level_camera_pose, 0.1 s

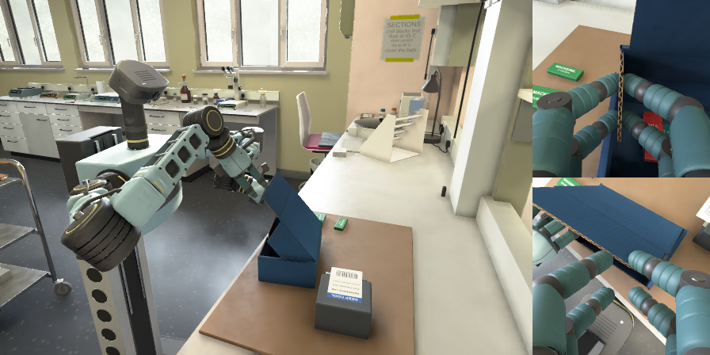R -29 326 782, 50 81 32, 36 14 -92, 12, tips 19 -14 131, 19 14 131, -19 14 131, -19 -14 131. L 67 456 953, 92 36 -15, -13 -5 -99, 0, tips 19 6 130, 19 -7 131, -19 -7 130, -19 6 130. Base. Camera 608, 0 36 93, 100 1 0
R493582445550581532536514408012t500500500i500500500m500500500r500500500 L517614488592536485487495401000t500500500i500500500m500500500r500500500 B500500500

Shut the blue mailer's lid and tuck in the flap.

R501576456540581544553519417012t500500499 L517614488592536485487494401000t500481489i500528481m500529480r500473482
